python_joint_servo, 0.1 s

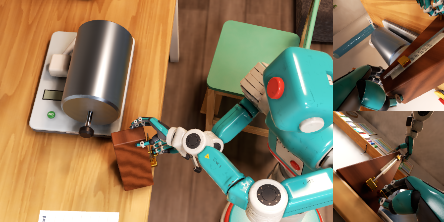R joints -21 13 3 104 47 49 -36, 302 -267 786, 87 -44 -21, 18 -10 98, 4, tips 10 24 82, 16 38 83, 4 38 83, -6 27 44, -14 26 39. L joints 103 -13 -94 80 31 -29 -8, 357 -257 960, 84 -41 -34, 44 90 0, 35, tips 10 -11 82, 14 -56 83, 2 -55 83, -8 -49 80, -18 -51 72. Torso joints 260. Camera 640 277 2155, -28 -40 -87, -78 62 -4
right.servo_j([-0.373, 0.223, 0.046, 1.808, 0.816, 0.847, -0.633])
right.gripper.move(0.004)
right.move_thumb(0.010, 0.024, 0.082)
right.move_index(0.016, 0.038, 0.083)
right.move_middle(0.004, 0.038, 0.083)
right.move_ring(-0.006, 0.027, 0.044)
right.move_little(-0.014, 0.026, 0.039)
left.servo_j([1.795, -0.233, -1.641, 1.388, 0.536, -0.515, -0.134])
left.gripper.move(0.035)
left.move_thumb(0.010, -0.011, 0.082)
left.move_index(0.014, -0.056, 0.083)
left.move_middle(0.002, -0.055, 0.083)
left.move_ring(-0.008, -0.049, 0.080)
left.move_little(-0.018, -0.051, 0.072)
torso.move(0.260)

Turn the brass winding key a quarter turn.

right.servo_j([-0.368, 0.219, 0.044, 1.806, 0.824, 0.848, -0.621])
right.gripper.move(0.000)
right.move_thumb(0.010, 0.032, 0.080)
right.move_index(0.015, 0.034, 0.082)
right.move_middle(0.004, 0.035, 0.081)
right.move_ring(-0.007, 0.027, 0.044)
left.servo_j([1.795, -0.234, -1.641, 1.387, 0.536, -0.514, -0.134])
left.gripper.move(0.020)
left.move_thumb(0.013, -0.033, 0.076)
left.move_index(0.014, -0.044, 0.081)
left.move_middle(0.002, -0.045, 0.081)
